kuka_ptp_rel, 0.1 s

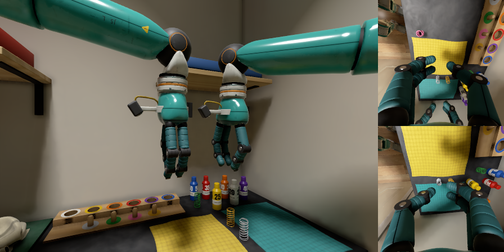R joints 104 44 -65 76 87 -95 32, 588 -98 194, 6 3 -100, 93 37 7, 21, tips 0 -19 145, 12 18 146, -12 18 147. L joints 122 42 -91 86 -76 80 89, 531 36 194, 6 2 -100, 93 37 6, 21, tips 0 19 145, 12 -18 147, -12 -18 147. Torso joints 430. Base. Head 0 0. Camera 193 0 278, 100 0 0, 0 -100 0

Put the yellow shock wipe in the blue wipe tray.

R: PTP_REL {A1 -0.80, A2 -0.47, A3 -0.48, A4 -0.37, A5 -0.34, A6 0.67, A7 -0.38}
R: GRIP(21.3)
L: PTP_REL {A1 -0.98, A2 -0.52, A3 -0.28, A4 -0.48, A5 -0.34, A6 -0.60, A7 -0.26}
L: GRIP(20.9)
